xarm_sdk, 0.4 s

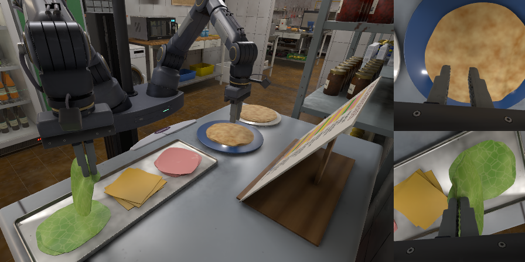R 541 -451 124, 1 0 -100, -31 -95 0, 3. L 546 68 66, 0 0 -100, 11 -99 0, 23. Base. Camera 920 -577 402, -57 67 -48, 75 66 4
right.set_servo_cartesian([541.4, -451.3, 124.0, -179.9, -0.4, -18.1])
right.set_gripper_position(21)
left.set_servo_cartesian([546.4, 68.0, 65.8, 179.9, -0.3, 6.5])
left.set_gripper_position(179)
base.move(0.0, 0.0, 0.0)

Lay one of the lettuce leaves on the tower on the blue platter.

right.set_servo_cartesian([541.9, -358.6, 147.0, -180.0, 0.1, -13.8])
right.set_gripper_position(40)
left.set_servo_cartesian([536.3, 162.4, 65.8, 179.9, -0.3, 6.0])
base.move(0.0, -0.1, 0.0)
